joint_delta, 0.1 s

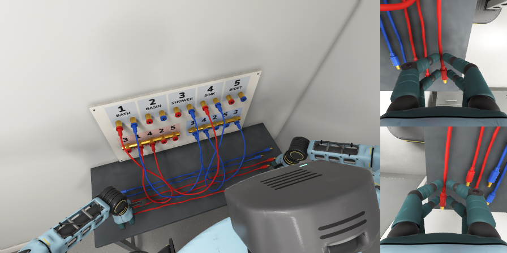R joints 76 87 -114 123 66 -59 37, 314 -357 54, 0 0 -100, 100 10 0, 3, tips 18 -7 131, 19 12 131, -19 11 131, -19 -14 130. L joints 69 80 -107 124 64 -62 52, 323 311 53, 0 0 -100, -100 -1 0, 3, tips 19 5 131, 19 -14 131, -19 -11 130, -19 13 130. Torso joints 833. Base. Camera 53 144 970, 55 -18 -82, -29 -96 1

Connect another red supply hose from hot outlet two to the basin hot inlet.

R500500500499500501499497t500524486i500464477m500468479r500531481 L500500500500499500501497t500477486i500534479m500531481r500470482 B500500500
